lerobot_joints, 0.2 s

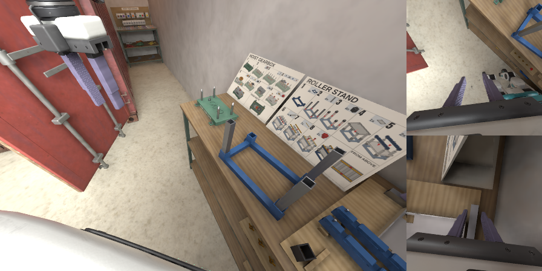R joints 79 64 -86 41 -77 77 -66, 511 -609 62, 17 15 -97, 65 -76 0, 42. L joints 126 65 -93 104 -67 114 -137, 380 340 339, 0 0 -100, 0 -100 0, 50. Torso joints 395. Base. Head 15 45. Camera 148 22 526, 68 19 -71, 27 -96 0
{"right_j1.pos": 79.3, "right_j2.pos": 64.2, "right_j3.pos": -86.4, "right_j4.pos": 41.3, "right_j5.pos": -76.6, "right_j6.pos": 76.9, "right_j7.pos": -65.6, "right_grip.pos": 33, "left_j1.pos": 126.2, "left_j2.pos": 64.9, "left_j3.pos": -93.3, "left_j4.pos": 103.8, "left_j5.pos": -66.7, "left_j6.pos": 114.2, "left_j7.pos": -136.5, "left_grip.pos": 39, "t1.pos": 394.5, "forward.pos": 0.0, "left.pos": 0.0, "turn_left.pos": 0.0, "pan.pos": 15.4, "tilt.pos": 45.3}

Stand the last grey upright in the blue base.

{"right_j1.pos": 76.8, "right_j2.pos": 62.9, "right_j3.pos": -86.1, "right_j4.pos": 39.2, "right_j5.pos": -75.5, "right_j6.pos": 75.0, "right_j7.pos": -67.1, "right_grip.pos": 33, "left_j1.pos": 126.2, "left_j2.pos": 65.0, "left_j3.pos": -93.3, "left_j4.pos": 103.8, "left_j5.pos": -66.7, "left_j6.pos": 114.2, "left_j7.pos": -136.5, "left_grip.pos": 39, "t1.pos": 394.5, "forward.pos": 0.0, "left.pos": 0.0, "turn_left.pos": 0.0, "pan.pos": 15.4, "tilt.pos": 45.3}
